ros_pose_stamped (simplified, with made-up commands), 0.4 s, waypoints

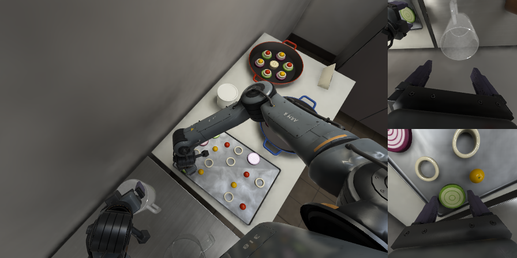R 341 -89 1028, 0 0 -100, -100 4 0, 70. L 335 144 1291, 42 0 -91, 0 100 0, 94. Base. Head -35 69. Camera 206 -32 1893, 30 -21 -93, -57 -82 0
right_pose: {position: {x: 0.3413, y: -0.0887, z: 1.0282}, orientation: {x: 0.691, y: -0.722, z: 0.000, w: 0.001}}
right_gripper: {position: 0.0696}
left_pose: {position: {x: 0.3355, y: 0.1440, z: 1.2913}, orientation: {x: -0.001, y: 0.977, z: 0.000, w: 0.214}}
left_gripper: {position: 0.0940}
base: {forward: 0.0000, left: 0.0000, turn_left: 0.000}
head: {pan: -0.612, tilt: 1.196}

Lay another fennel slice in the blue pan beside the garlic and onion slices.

right_pose: {position: {x: 0.3409, y: -0.0895, z: 1.0185}, orientation: {x: 0.687, y: -0.727, z: 0.000, w: 0.001}}
right_gripper: {position: 0.0637}
left_pose: {position: {x: 0.3348, y: 0.1441, z: 1.2913}, orientation: {x: -0.001, y: 0.977, z: 0.000, w: 0.214}}
base: {forward: 0.0000, left: -0.0001, turn_left: 0.001}
head: {pan: -0.610, tilt: 1.196}
